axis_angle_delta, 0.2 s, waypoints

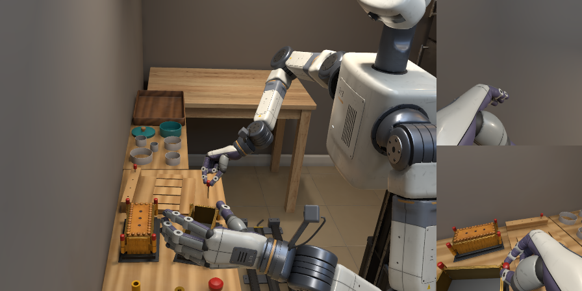R 428 -255 167, 35 51 -78, 83 -56 1, 0, tips 15 36 124, 16 58 125, 7 45 63, -10 43 56, -22 42 51. L 517 317 474, 52 -85 3, -84 -52 -19, 96, tips 15 12 123, 21 -106 124, 4 -106 125, -13 -107 122, -28 -104 102. Base. Camera 575 958 953, -12 -87 -47, -99 11 6

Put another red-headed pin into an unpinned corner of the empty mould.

right position: -2.7 2.3 -0.6; rotation: 0.00 0.00 1.00 3.0; gripper: 0.0; thumb: 0.3 2.6 -1.2; index: 0.5 -2.4 -1.2; middle: 0.0 0.0 0.0; ring: 0.0 0.0 0.0; little: 0.0 0.0 0.0
left position: 0.0 0.0 0.0
base: 0.0 0.0 0.0
